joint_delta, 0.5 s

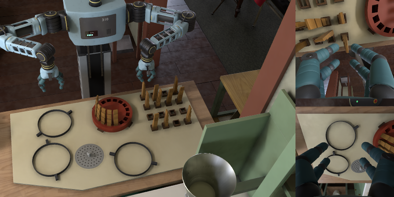R joints 101 74 -87 121 -80 100 138, 393 -291 1139, 0 0 -100, 0 100 0, 65, tips 19 -40 131, 19 40 131, -19 40 131, -19 -40 131. L joints 95 64 -95 130 -89 89 -33, 368 205 1063, 1 0 -100, -17 -99 0, 22, tips 19 19 131, 19 -19 131, -19 -19 131, -19 19 131. Torso joints 791. Base. Camera 1637 -260 2455, -61 24 -76, 28 96 7

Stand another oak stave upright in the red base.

R500499500499499500500499t500500500i500500500m500500500r500500500 L487772513497487518294499t500500500i500500500m500501500r500500501 B500500500
